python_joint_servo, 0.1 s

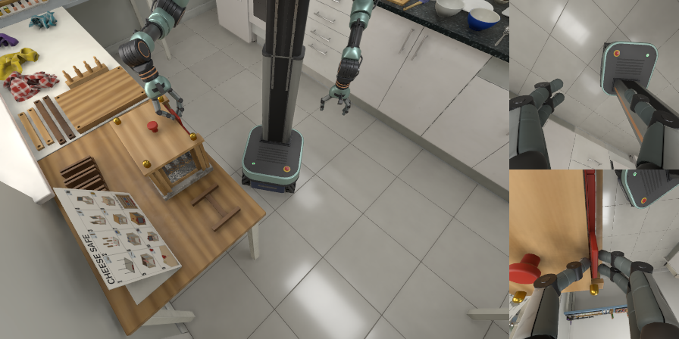R joints 2 38 100 58 -86 -135, 468 -336 1043, 19 36 -91, -79 60 7, 9, tips 0 -14 145, 12 13 146, -12 12 146. L joints -48 12 108 9 -60 94, 115 289 829, 0 0 -100, 1 -100 0, 90, tips 0 54 145, 12 -53 147, -12 -53 147. Torso joints 932. Base. Camera 1047 102 1734, -50 -12 -86, -20 98 -2
right.servo_j([0.030, 0.659, 1.741, 1.013, -1.495, -2.354])
right.gripper.move(0.009)
right.move_thumb(0.000, -0.014, 0.145)
right.move_index(0.012, 0.013, 0.146)
right.move_middle(-0.012, 0.012, 0.146)
left.servo_j([-0.835, 0.208, 1.880, 0.165, -1.040, 1.647])
left.gripper.move(0.090)
left.move_thumb(0.000, 0.054, 0.145)
left.move_index(0.012, -0.053, 0.147)
left.move_middle(-0.012, -0.053, 0.147)
torso.move(0.932)
base.move(0.000, 0.000, 0.000)

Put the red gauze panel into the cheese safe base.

right.gripper.move(0.020)
right.move_thumb(0.000, -0.019, 0.145)
right.move_index(0.012, 0.018, 0.147)
right.move_middle(-0.012, 0.018, 0.147)
left.move_thumb(0.000, 0.054, 0.146)
left.move_index(0.012, -0.052, 0.147)
